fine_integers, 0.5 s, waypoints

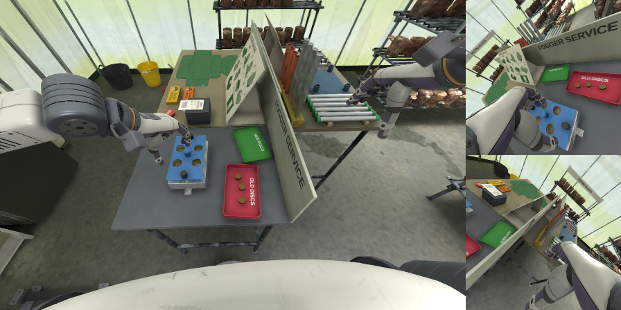R 398 -345 311, 0 0 -100, 100 0 0, 96, tips 15 -12 123, 21 106 124, 4 106 125, -13 107 122, -28 104 102. L 425 123 208, 1 0 -100, -73 68 0, 70, tips 15 -4 124, 23 -89 125, 6 -89 125, -10 -39 65, -22 -39 60. Base. Head -6 52. Camera 124 -8 556, 61 -6 -79, -10 -99 0
39785,-34469,31136,-22216,-22213,-4,9600,1494,-1203,12306,2112,10564,12424,394,10633,12532,-1255,10668,12163,-2815,10436,10223,42526,12340,20756,-12494,28751,4,7016,1504,-406,12446,2344,-8936,12534,608,-8908,12540,-1020,-3950,6509,-2155,-3899,5957,0,0,0,-1022,9092

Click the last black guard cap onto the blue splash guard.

39806,-34460,31131,-22215,-22213,-1,9600,1492,-1200,12307,2112,10562,12425,393,10631,12533,-1256,10666,12164,-2816,10434,10224,42522,12341,21556,-12498,28777,31,7024,1511,-417,12449,2338,-8930,12537,604,-8981,12563,-1004,-4050,6589,-2106,-3905,5888,-5,1,2,-1019,9091
